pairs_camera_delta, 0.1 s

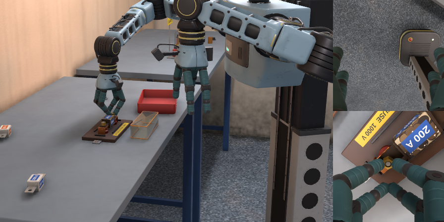R -193 -1 1883, 0 95 30, -84 16 -51, 8, tips 18 -12 130, 19 12 130, -19 6 129, -19 -6 129. L 56 -25 1284, 0 95 30, -24 -29 93, 112, tips 19 66 131, 19 -66 131, -19 -66 131, -19 66 131. Base. Camera 1466, 0 -95 -30

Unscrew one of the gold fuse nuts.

R: position x=-4 y=+1 z=-3 rotation rx=-0.1 ry=-15.4 rz=-4.4 grip=-8 thumb thumb_x=+0 thumb_y=+8 thumb_z=-3 index index_x=+0 index_y=-14 index_z=-7 middle middle_x=+0 middle_y=-10 middle_z=-5 ring ring_x=+0 ring_y=+10 ring_z=-5 | L: position x=+0 y=+0 z=+0 | base forward=+0 left=+0 turn_left=+0.0
